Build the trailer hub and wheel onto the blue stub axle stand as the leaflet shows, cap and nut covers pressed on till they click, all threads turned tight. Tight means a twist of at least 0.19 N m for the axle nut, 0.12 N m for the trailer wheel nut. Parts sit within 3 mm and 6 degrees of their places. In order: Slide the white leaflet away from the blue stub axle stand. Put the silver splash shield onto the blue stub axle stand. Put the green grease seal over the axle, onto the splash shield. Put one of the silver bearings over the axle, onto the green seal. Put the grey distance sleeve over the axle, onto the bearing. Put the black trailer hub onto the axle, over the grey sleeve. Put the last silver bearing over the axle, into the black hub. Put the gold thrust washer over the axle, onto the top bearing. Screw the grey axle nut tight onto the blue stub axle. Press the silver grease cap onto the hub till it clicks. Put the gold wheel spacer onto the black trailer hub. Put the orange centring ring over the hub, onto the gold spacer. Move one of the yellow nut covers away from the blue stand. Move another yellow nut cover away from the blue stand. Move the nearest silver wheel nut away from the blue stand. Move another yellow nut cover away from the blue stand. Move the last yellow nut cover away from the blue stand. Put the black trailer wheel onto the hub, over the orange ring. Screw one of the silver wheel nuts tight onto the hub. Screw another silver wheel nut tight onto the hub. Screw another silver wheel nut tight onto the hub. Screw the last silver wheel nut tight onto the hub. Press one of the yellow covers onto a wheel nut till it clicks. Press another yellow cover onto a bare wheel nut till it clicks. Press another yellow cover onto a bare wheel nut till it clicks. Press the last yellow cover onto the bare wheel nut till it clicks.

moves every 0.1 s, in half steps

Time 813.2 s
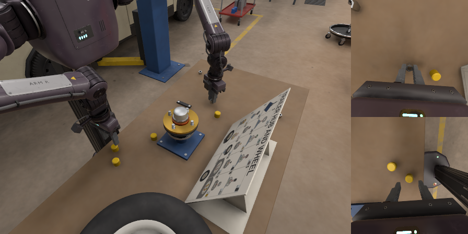C545 R433654366500600501415500553048e401553307 L542663433500600500546500411018e519549489

L497506501
L497514501
L498512499
L498506499
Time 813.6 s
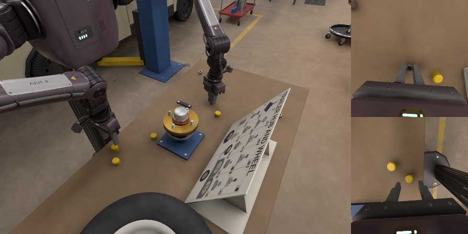C545 R433654366500600501415500553048e401553307 L542666433500600500546500411018e519550488

hold
hold
L497498501500500500522
hold
hold
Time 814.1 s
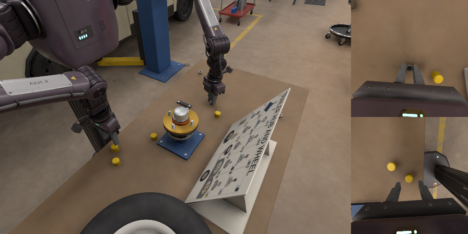C545 R433654366500600501415500553048e401553307 L542666433500600500546500411018e519550488

hold
hold
hold
hold
hold
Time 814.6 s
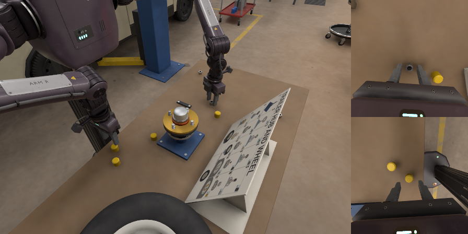C545 R433654366500600501415500553048e401553307 L542666433500600500546500411040e519550488

L499476502
L499454497500500500505
L503450475
L506460448500500500508
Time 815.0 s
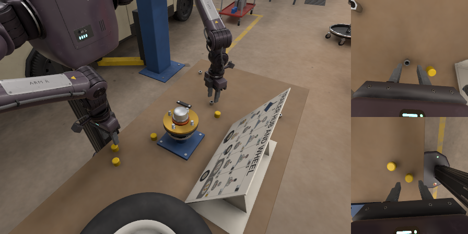C545 R433654366500600501415500553048e401553307 L542658429500600499546499411040e519547488

L512470420
L514482410
L511494426
L506502452
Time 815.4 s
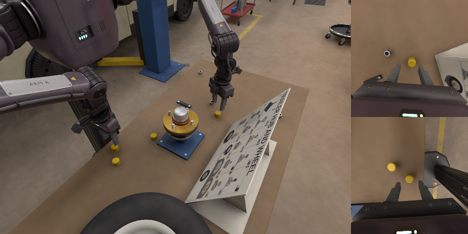C545 R433654366500600501415500553048e401553307 L546655412500600500546500411048e520547474

L501502478e499504469
Le502498486
hold
hold
